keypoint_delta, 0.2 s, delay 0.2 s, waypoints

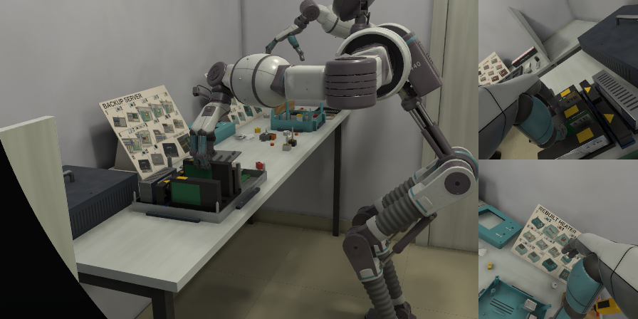R 210 231 2393, 0 100 0, -92 0 39, 119, tips 21 -28 143, 30 144 145, 6 145 145. L -111 413 1355, 1 100 -1, 38 0 93, 20, tips 22 -38 152, 30 -78 154, 7 -79 153. Base. Camera 1325, -1 29 96, 100 4 0

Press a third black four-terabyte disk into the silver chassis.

R501500500t500500500m500499501 L502507501493499486503499512t504471490i499520493m500510496 B500500500
